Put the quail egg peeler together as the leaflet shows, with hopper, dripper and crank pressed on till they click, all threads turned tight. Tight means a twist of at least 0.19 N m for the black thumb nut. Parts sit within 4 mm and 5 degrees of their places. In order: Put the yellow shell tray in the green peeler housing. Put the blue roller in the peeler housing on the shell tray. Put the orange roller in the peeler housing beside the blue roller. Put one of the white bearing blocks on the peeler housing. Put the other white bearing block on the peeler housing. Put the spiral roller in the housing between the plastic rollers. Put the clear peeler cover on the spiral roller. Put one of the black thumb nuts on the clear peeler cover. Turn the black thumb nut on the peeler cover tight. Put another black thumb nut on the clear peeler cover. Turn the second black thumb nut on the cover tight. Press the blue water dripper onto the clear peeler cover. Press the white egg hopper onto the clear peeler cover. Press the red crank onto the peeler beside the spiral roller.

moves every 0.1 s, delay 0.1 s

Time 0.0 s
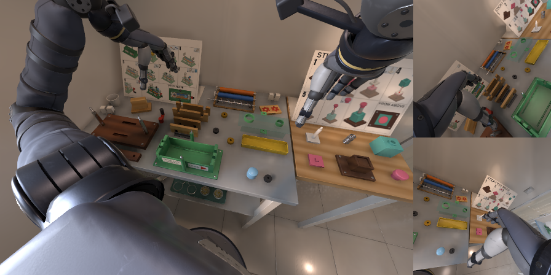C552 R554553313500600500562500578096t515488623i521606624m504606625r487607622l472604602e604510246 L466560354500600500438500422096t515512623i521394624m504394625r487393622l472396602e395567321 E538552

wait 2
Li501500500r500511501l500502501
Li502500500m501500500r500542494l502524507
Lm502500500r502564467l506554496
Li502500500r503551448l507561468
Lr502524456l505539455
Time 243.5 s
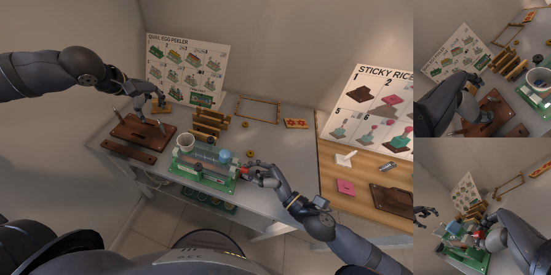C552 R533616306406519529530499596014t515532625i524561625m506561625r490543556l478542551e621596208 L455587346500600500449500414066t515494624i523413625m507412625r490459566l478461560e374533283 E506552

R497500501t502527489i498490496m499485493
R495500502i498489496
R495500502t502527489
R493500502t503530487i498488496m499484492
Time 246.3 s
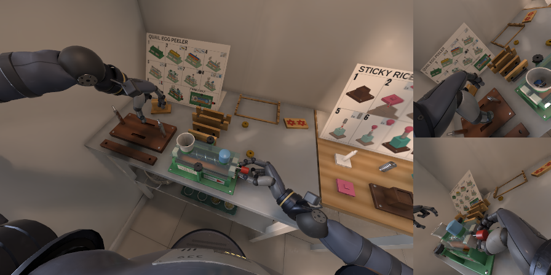C552 R529616308407519530530499595016t508530623i522562624m508560624r490543556l478542551e622597215 L455587346500600500449500414066t515494624i523413625m507412625r490459566l478461560e374533283 E506552

Rt506491500i501508501m500509501l500499503
Rt505495501i501504501r500498507l501498506
Ri501501501m499503501r500500504l500499503
Rt501501501r500500504l500500503
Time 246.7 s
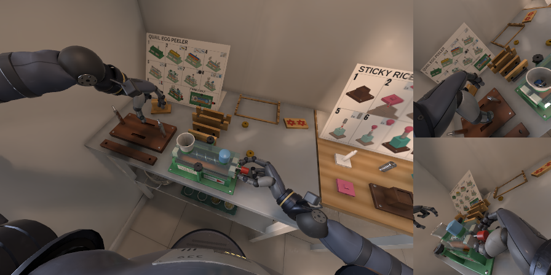C552 R530616308407519530530499595033t514522624i523570625m508569625r490541562l478540556e622597215 L455587346500600500449500414066t515494624i523413625m507412625r490459566l478461560e374533283 E506552

Rr500500502l500500502
Rr500500502
Rr500500502
Rl501500501
R501500499r500499501
R509499496
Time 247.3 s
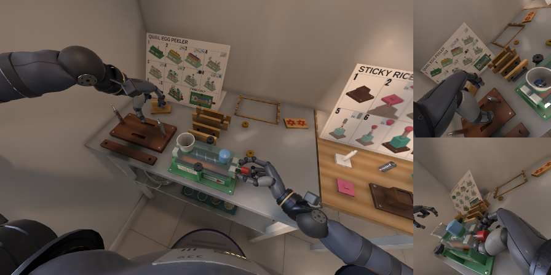C552 R530616308407519530530499595032t515523625i523570626m507570626r490541566l479539559e622597215 L455587346500600500449500414066t515494624i523413625m507412625r490459566l478461560e374533283 E506552

R518498493
R523498492
R525498492
R526498496
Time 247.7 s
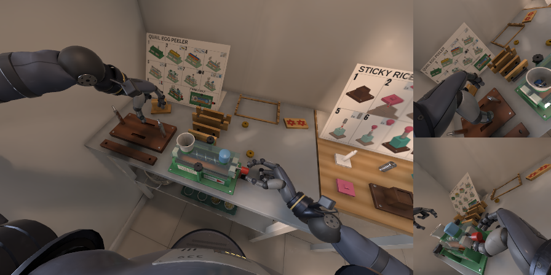C552 R537616305407519530530499595032t515523625i523570626m507570626r490540566l479540559e622595206 L455587346500600500449500414066t515494624i523413625m507412625r490459566l478461560e374533283 E506552

R526496502
R530493509
R533492513
R530493512e504495501
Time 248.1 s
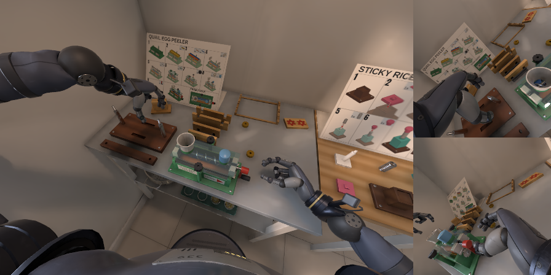C552 R550613307407519530530499595032t515523625i523570626m507570626r490540566l479540559e619593197 L455587346500600500449500414066t515494624i523413625m507412625r490459566l478461560e374533283 E506552

R523494509e505495502
R513496506e502498502
R506499503
hold
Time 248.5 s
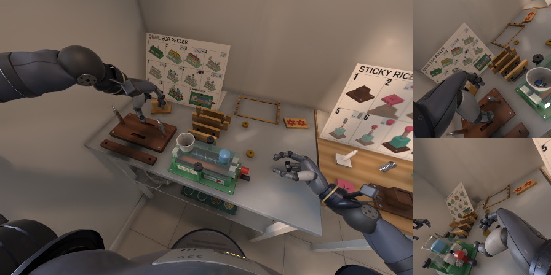C552 R558611310407519530530499595032t515523625i523570626m507570626r490540566l479540559e620591198 L455587346500600500449500414066t515494624i523413625m507412625r490459566l478461560e374533283 E506552

hold
hold
hold
hold
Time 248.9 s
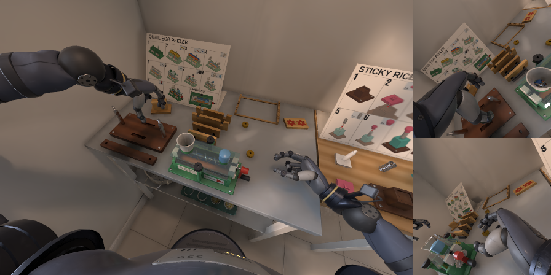C552 R559611310407519530530499595032t515523625i523570626m507570626r490540566l479540559e620592198 L455587346500600500449500414066t515494624i523413625m507412625r490459566l478461560e374533283 E506552

hold
hold
hold
hold
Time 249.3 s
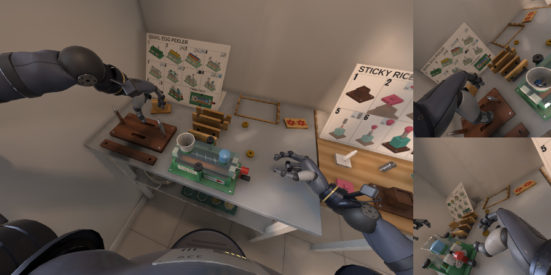C552 R558611310407519530530499595032t515523625i523570626m507570626r490540566l479540559e620592198 L455587346500600500449500414066t515494624i523413625m507412625r490459566l478461560e374533283 E506552

done
